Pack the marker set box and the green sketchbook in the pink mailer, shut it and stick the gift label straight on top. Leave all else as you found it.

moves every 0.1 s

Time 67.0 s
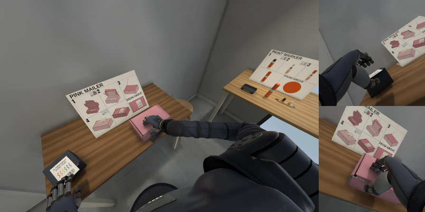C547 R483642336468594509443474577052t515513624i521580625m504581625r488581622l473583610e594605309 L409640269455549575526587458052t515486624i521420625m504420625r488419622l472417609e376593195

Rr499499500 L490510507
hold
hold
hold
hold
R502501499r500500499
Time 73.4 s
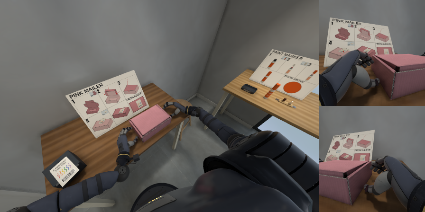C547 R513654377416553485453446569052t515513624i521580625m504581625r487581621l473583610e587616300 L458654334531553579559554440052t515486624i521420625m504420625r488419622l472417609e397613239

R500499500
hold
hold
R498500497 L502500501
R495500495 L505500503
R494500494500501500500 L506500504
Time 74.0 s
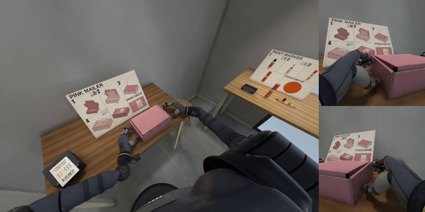C547 R512653376417553485453446569052t515513624i521580625m504581625r487581621l473583610e587616299 L459654334531553579559554440052t515486624i521420625m504420625r488419622l472417609e398613240

R495500495 L506500504
R496500496 L505500503
R496501498 L504500503t503501501
Lt504501501i501501500
Rt504499501 Lt505502501
Rt505499501
Lt506502500
R495500497498498500500t506499500 L504499503500502498500i501501500
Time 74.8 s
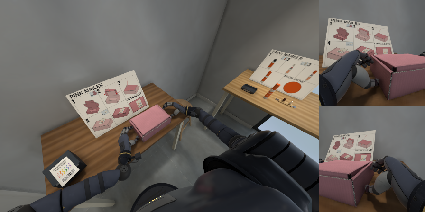C547 R511653376417554486453446570052t512514624i521580625m504581625r487581621l473583610e588616298 L460654335531554579559554440051t512486624i520419625m504420625r488419622l472417609e399613240

R495499498497497499500 L504497504498503497500t507502500
R494496498496497497500t507499500 L504494504496503496500
R494493498494498496500i502501500 L504492504495502495500t507501501i502500501
R493491498491499494500t507500500 L503489505492501493500t507501501e493490506
R492489499489499492500 L502487505490501491500e491487508
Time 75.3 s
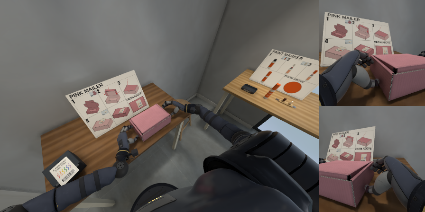C547 R511650377421558479448456574052t513513624i520579625m504581625r487581621l473583610e592612302 L459651336537558573561544434052t513487624i520421625m504420625r488419622l472417609e395610241

R491488500488499491500t508500501 L502486506489501489500t508500500
R490488500486499490500i503501501 L501487508488501489500
R489489501485499490500t508500501 L501487509487501488500i502499500
R489490502485499490500t509500500 L501487509486501487500e490480513
R488491502485499489500 L500487509486501487500t509500501i502499500e490477514
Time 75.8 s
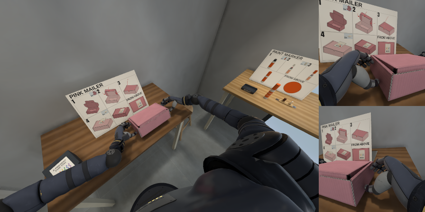C547 R509645379433565464443486581051t514514625i521580626m504581625r487581621l473583610e596598313 L457646338549565558568514428052t513487624i521421625m504420625r488419622l472417609e389601244

R488491503485499489500 L500488510486502488500e491477514
R488492503485499489500t509499500 L499489511486501487500e493477514
R487494503485499489500 L499490511486501487500t509500500i503498500e494477514
R487494504485499489500t508498501 L498491512487501488500t510500500e495476514
R486495504485499489500t508498501 L498492512487500488500t510500500e497476515
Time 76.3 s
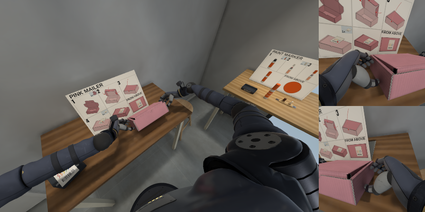C547 R506641383447565446443520580051t515515624i521582626m504581625r487581621l473583610e588590325 L454642342564566540566479428052t514487625i521419625m504420625r488419622l472417609e384588250

R486497504485500489500t508497501i502499500 L498493512487500488500e498476515
R486498504486500489500t508497500 L498494511487500488500t510500500i501500500
R486498504487499490500t508497500i501498500 L499495511488500489500
R487498503488499491500t508497500 L500496511490500490500
R489500501490499493500 L501497509492500492500
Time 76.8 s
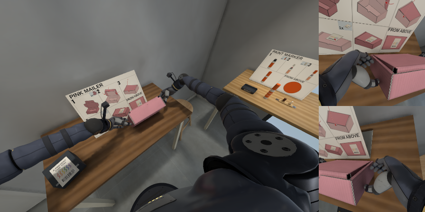C547 R502639387460559430450550571052t515514624i521581626m504581625r487581621l473583610e573587335 L451640346577559525559450437052t514486624i522419625m504420625r488419622l472417609e383577256

R490500500492499495500t508497500 L501497508493500493500t511500500
R491499499494500496500 L503497507495500495500i500501501e505493510
R491499498495500497500 L504497506497499496500t511501500e504495508
Lt511501500
R493499496499499500500 L506497503500500499500
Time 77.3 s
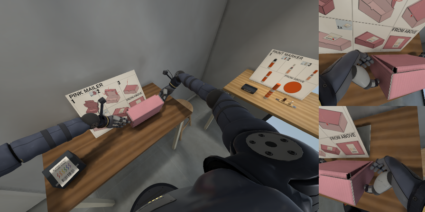C547 R501639389464555425455560566052t515514624i521581626m504581625r487581621l473583610e564585338 L449640348581555519555440442052t514486624i521419626m504420625r488419622l472417609e384574258

hold
Ri502498499 Lt512501500i501501499
hold
R495500494502499502500t507497501 L507497501502499501500
R496499492505500505500i501498500 L508497499505499503500t512500501i500501500
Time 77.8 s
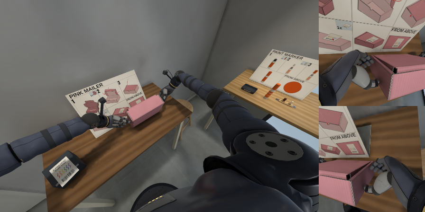C547 R501639389464556425454559566053t515513624i521580625m504581625r487581621l473583610e565585338 L450640347580556520555441441052t514487624i522420625m504420625r488419622l472417609e384574258

R499499489507500507500i501499501 L510497497508500506500t513500501
R501499488509500509500t507499500e531504487 L513497495510500507500
R501499487512500511500 L513498494512499509500t513499500
R502500485513500512500 L514499493514499510500t513499500
R502502485514500512500 L514500492515499511500
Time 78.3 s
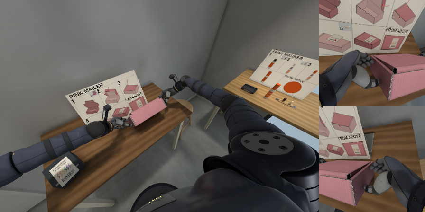C547 R504640385455563437446537576052t515513624i521580625m504581625r487581621l473583610e581588330 L452641344571564531563463431053t514488625i521420625m504420625r488419622l472417609e383580254

R502503485514500513500 L514500493516499511500e506524492
R502504485514499513500 L514502493516499510500t513498500
R502505485514499513500 L514503494515500510500
R501507485513500513500 L513504494515500511500t514498500i501500501
R501508486513500513500 L513505494515499511500
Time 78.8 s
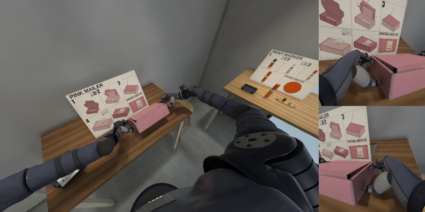C547 R507642381442567453442506581052t515513624i521580625m504581625r487581621l473583610e594593319 L456643340558567547567494426053t515488625i521420625m504420625r488419622l472417609e386593248

R501509486514499513500i502500500 L513506494515499510500e513525494
R500510486514499512500t508499500 L513507495516500510500t513497499e514523495
R499511487513500512500 L512508496515500510500e515522495
R499512488512499512500 L512509496514500509500e516521496
R498512489512499512500t508500500i502501500 L511509497514500509500e516519497
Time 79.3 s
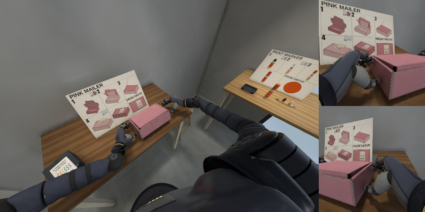C547 R510647378428563471444473578053t515513624i521580625m504581625r487581621l473583610e596604307 L458648337544563564564528429052t516487624i521420626m504420625r488419622l472417609e391604243

R497512490511499511500 L510509498513500508500i501500499e515517499
R497512491510499510500 L510509499511500507500t511497500
R496512492508499508500t508500501 L509509500510500506500
R495510492506500506500 L507507501508500504500i500501500
R495508493504500505500i501500501 L506505501505500502500
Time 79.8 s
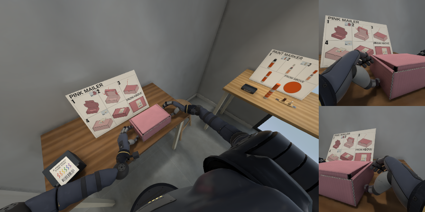C547 R511652377419556482450449570052t514513624i522580625m504581625r487581621l473583610e589614300 L460653335534555576558551437052t516487624i521419625m504420625r488419622l472417609e396611242

R495506495502499503500 L505503501503500501500t510497500
R497504498e491507498 L503501500
R502503502499500501500 L497499497501498499500t509499501
R506502505499502501500 L493499494501497499500
R505500504i499500500 L494499494t504499500
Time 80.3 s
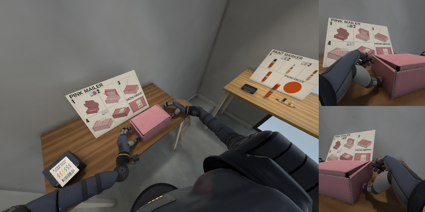C547 R513654377417553484452446569052t522513625i522580626m504581625r487581621l473583610e586617299 L458654333532553578558555439050t524485625i521420625m504420625r488419622l472417609e397612240

Rt496500500 Lt494501500
R501499500500501500500t493500499 Lt491502500
Lt492502500
hold
R500499501499500499500t499504500i500495499m500496500r500496500l500497500 L500498498
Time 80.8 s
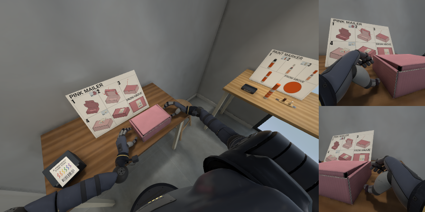C547 R514653378416553485453446570052t516513624i521580626m504581625r487581621l473583610e587617299 L458654333532553579558555440051t516486625i521420625m504420625r488419622l472417609e396612239

R502492503496499496500t499512500i500487499m500488500r500488500l500490500 L500492488e493496495
R505484505493498493500i500488500m500488500r500488500l500490500 L497486476500499501500e487494488
R507479504490497490500t500510500i500488500m500488500r500488500l500490500 L489484466500497505500e483493479
R507479502488497487500t500509500i500490500m500489500r500489500l500489500 L481485459499494510500e482493473
R506481499487497486500t500509500i500494500m500495500r500495500l500490500 L475488458499492513500e483492471
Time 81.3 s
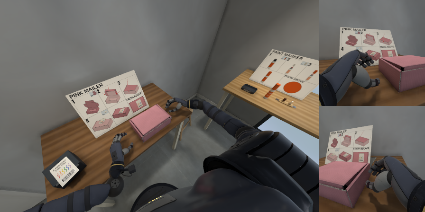C547 R516646379426562474444464575021t515527624i521563625m503564626r487564622l472568610e595606305 L453647318523556580557559442052t516487625i521420625m504420625r488419622l472417609e389609230

R505484497487497487500t500499500i500499500r500496500 L472490459500492514500e485492471
R505485497487497487500t501506498i499495499m501497499 L470491459500491515500e486492471
R505486496488497486500t500502500i500498500m501497500 L470491459500491516500e488491472
R499486491492497484500i500499500m500498500 L471492460500491516500e489490472
R492487486496497482500i500499500 L471492459500491515500e490489471
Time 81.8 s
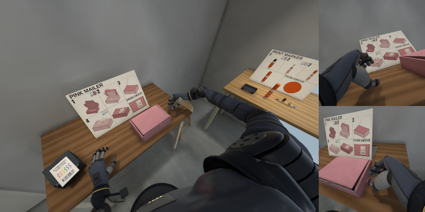C547 R519638376446571455434498575011t515533624i521559625m504559625r487560622l473562610e602589314 L436642296494559581547573450052t516487625i521420625m504420625r488419622l472417609e382604215

R486490482502498482500t501512497i499494498m500496499 L470492459500491515500e491488471
R481492479506498482500t500501500i500501500m500500501 L470492460499491516500e492487472
R478493478507497483500m500501501 L471492460500491516500e493487473
R478494479507497483500m500502500 L471494461500491515500e495487469
R479495478507497483500 L472498469500493513500e498488470
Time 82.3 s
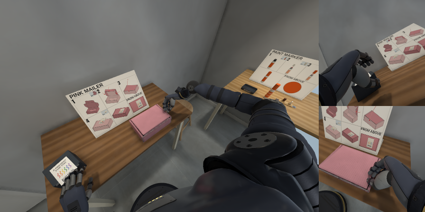C547 R510635365476589461433514573009t515535624i521559625m504559626r487560622l473562610e602580319 L419637273464553577532584456052t516487625i521420625m504420625r488419622l472417609e378596198

R479495479508497483500 L474503479500494510500
R480502481507498485500 L478509493
R481509484505498489500 L483513504500499502500
R488514490502499494500 L491509506
R495516495
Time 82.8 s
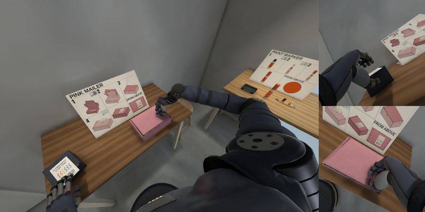C547 R502637356498595470435522572010t515534624i521559625m504559625r487560622l473562610e594585324 L408641269455549574525587458052t516487625i521420625m504420625r488419622l472417609e377594193

R499515498
R500513499
R500508499
hold
hold
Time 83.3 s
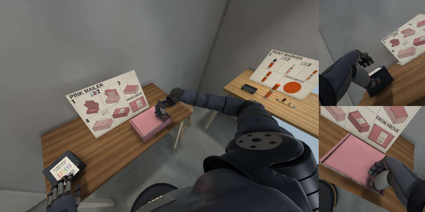C547 R501642356498595470435522573010t515534624i521559625m504558624r488558621l473562610e593587323 L408641270455549574526587458052t516487625i521420625m504420625r488419622l472417609e377594194

Rm500502501r500502501
R501500499 L500500500t499496500i500504500m500504500r500504500l500504500
R502489498r500503502 L497501502t499495500i500505500m500505500r500505500l500505500
R502477501m500502501 L493503504t500495500i500505500m500505500r500505500l500505500
R500476519m500500501r500501500 L490504506t500495500i500505500m500505500r500505500l500505500
R497484537m500499500r500499499 L488504508t500496500i500504500m500505500r500505500l500505500
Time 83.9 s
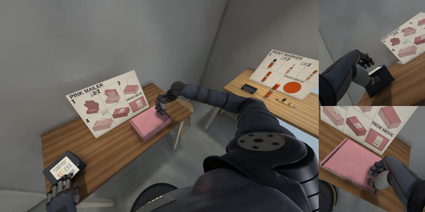C547 R501634361498595470435522572011t515534624i521559625m504560626r488561622l473562610e593585325 L405643272455549574526587458038t515480625i521427625m504427625r488426622l472424609e377593194

R495491546 L487504509t500495500i500504500m500505500r500506500l500505500
R495495545 L488504508t500495500i500504500m500505500r500506500l500505500
R496496535 L490502506t500495500i500504500m500505500r500506500l500505500
R498497524 L493501503t500495500i500504500m500505500r500506500l500505500
R499498512 L497500501t500494500i500504500m500505500r500506500l500505500
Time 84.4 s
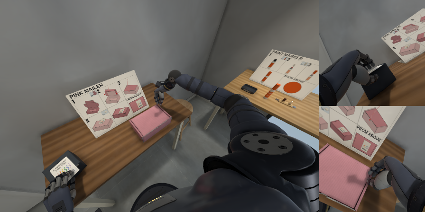C547 R499632379499595469434522572010t515534624i521559625m504559625r488560622l473562610e582586331 L400644275455549574526587458025t515474625i521433625m504434625r488435622l472431609e376591194

L499500500t500494500i500504500m500505500r500506500l500505500
Lt500495500i500504500m500505500r500506500l500505500
Lt500494500i500504500m500505500r500506500l500505500
Lt500494500i500504500m500505500r500506500l500505500
Lt500494500i500504500m500505500r500506500l500505500
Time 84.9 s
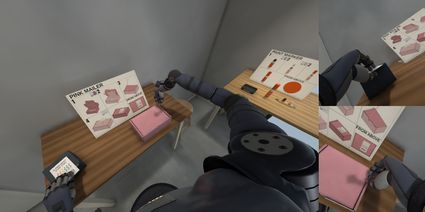C547 R499632380498595470435522572010t515534624i521559625m504559625r488560622l473562610e582586331 L399644275455549574526587458009t515465625i521439625m504442625r488445622l472439609e376591194

Lt500494500i500505500m500505500l500505500
Lt500494499i500505500m500506499r500501499l500506500
Lt500498499i500505500m500500499
Li500505500
Lt500495498i500501499m500503498l500503500
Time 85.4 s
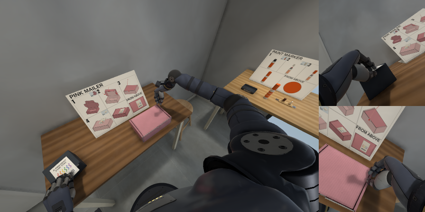C547 R499632380498595470435522572010t515534624i521559625m504559625r488560622l473562610e582586331 L399644275455549574525587458002t515462625i521445626m504444625r488447622l472447609e376591194

Lt501489497i499503498m500505499
Lt501484495i499505497m500505499r500501500
L500499500i499507497m500506498r500502499
L499493501t501489496i500508497m501507497r500503499
L498486502i500509497
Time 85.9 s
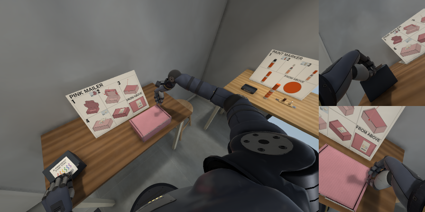C547 R499632380498595470435522572010t515534624i521559625m504559625r488560622l473562610e582586331 L399642275455549574525587458000t515456624i521444625m504446625r487448621l472449609e375590194

L497481502r500501500
L496480502i499508497m500504498
L494479504501500499500
L492478505502500497500e495485497
L492476505504499496500
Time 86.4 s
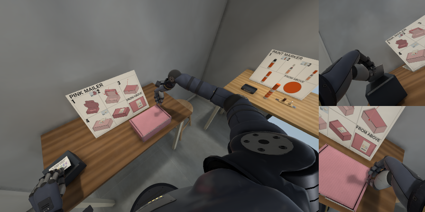C547 R499632380498595470435522572010t515534624i521559625m504559625r488560622l473562610e582586331 L396630277456549575528587459000t515456624i521445625m504446625r487449621l472449609e373583191

L494473504506499494500
L500468504508500492500
L507466507509500491500
L521477517507502494500
L534491529504503497500e502527532
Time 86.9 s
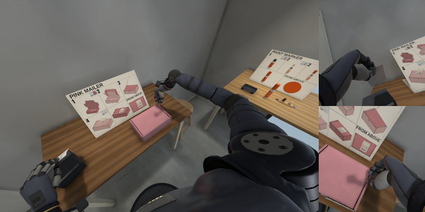C547 R499631380498595470435522572010t515534624i521559625m504559625r488560622l473562610e582586332 L400616282463545581539587470000t515456624i521445625m504446625r487449621l472449609e372580191

L540499534501504499500e506534542
L541501535500504500500e510534543
L541502534500504500500e514533543
L541501533501504500500e518531543
L541501533500504499500e520528542
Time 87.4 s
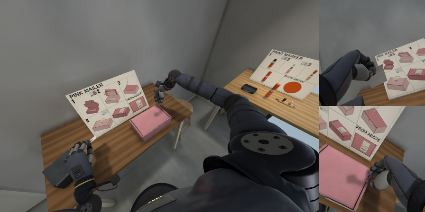C547 R499632380499595470435522572010t515534624i521559625m504559625r488560622l473562610e582586331 L424616302469544584537587468000t515456624i521445625m504446625r487449621l472449609e378598214

L541501534500504499500e523524541
L541501535500505500500e525521540
L541501534501505500500e527518539
L541501533501504499500e529515538
L541501533500504499500e530512536
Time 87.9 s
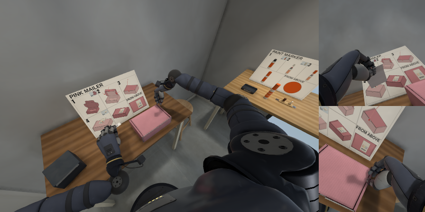C547 R499632380499595470435522572010t515534624i521559625m504559625r488560622l473562610e582586331 L445617320476543587536587467000t515456624i521445625m504446625r487449621l472449609e393610236

L541502534500505500500e531510534
L541501534500505500500e532508532
L541501534500504499500t501491497i499508497r500501500e534505531
L541501533500504499500e535503529
L541501533500504499500e535502527
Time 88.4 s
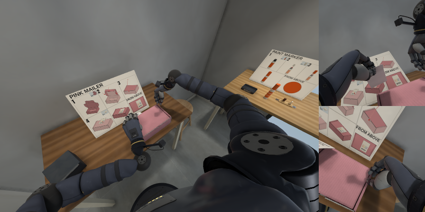C547 R499632380499595470435522572010t515534624i521559625m504559625r488560622l473562610e582586331 L468618339483544588534587464000t515456624i521445625m504446625r487449621l472449609e411614254

L541502533500505499500e536500525
L541505530500505500500e536499522
L539506525501504500500e538503514
L532506518501503499500e534508504
L523506511500502499500e524506501
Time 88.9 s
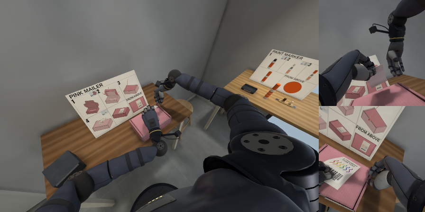C547 R499632380498595470435522572010t515534624i521559625m504559625r488560622l473562610e581586331 L491620354490543590532587462000t515456624i520445625m504446625r487450621l472449609e431615263

L511504505e511502501
Le502500500
hold
hold
L499503502498498503500
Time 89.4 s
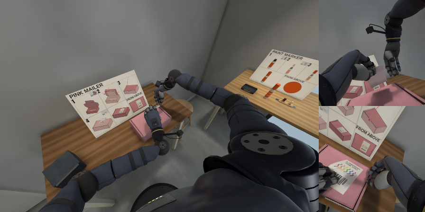C547 R499632380498595470435522572010t515534624i521559625m504559625r488560622l473562610e582586331 L492621355490543590532587462000t515456624i520445625m504446625r487450621l472449609e435615263

L498506504496496506500
L498509504495496506500
L499511503496496505500
L500513500e510506494
L502514497e510510489
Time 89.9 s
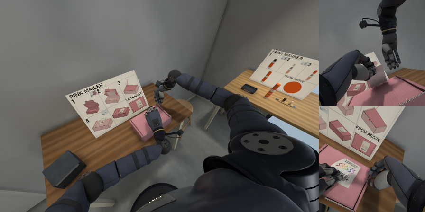C547 R499632380498595470435522572010t515534624i521559625m504559625r488560622l473562610e582586331 L492628356480548586527587458000t515456624i520445625m504446625r487450621l472449609e439617263

L504514494e508509490
L505514493
L506514493500500500500
L505514494
L504513494e504500501
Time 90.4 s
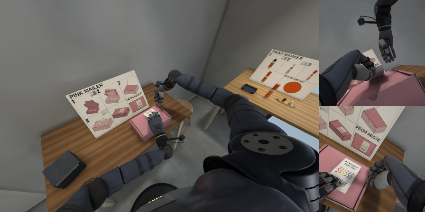C547 R499632380498595470435522572010t515534624i521559625m504559625r488560622l473562610e582586331 L494634354480547586527587458000t515456624i520445625m504446625r487450621l472449609e443620259

L503513495e502496505
L502508498e501497505
hold
hold
R500499500
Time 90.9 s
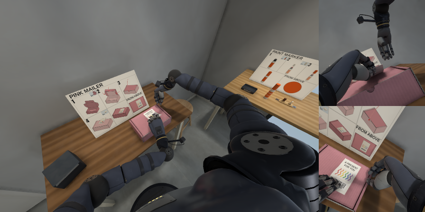C547 R499632380498595470435522572010t515534624i521559625m504559625r488560622l473562610e582586331 L495638352480547586527587458000t515457624i520445625m504446625r487450621l472449609e443619261

R499499499 Lt501494498i500507498m500503499
R492501494 L499498500t500498499i500502499m500501499
R484503488 L499496501t500501500i500499500m500499500r500499500l500499500e500502497
R475504480 L499495502t500502500i500497500m500498500r500497500l500497500e501502497
R470504476 L498497502t500503500i500496500m500496500r500496500l500496500
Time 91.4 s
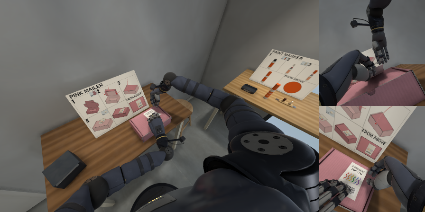C547 R491633373498595470435522572010t515534624i521559625m504559625r488560622l473562610e579588332 L495637353480548586527587458000t515458624i521443625m504445625r487448621l472447609e443620260

R468506475 L498498501t500504500i500495500m500495500r500495500l500495500
R471507477 Lt500513500i500492500m500492500r500489500l500487500
R480512483 Lt500514500i500495500l500489500
R489517491 Lt500513500m500496500r500493500
R496518496e498505498 Lt500508500l500497500
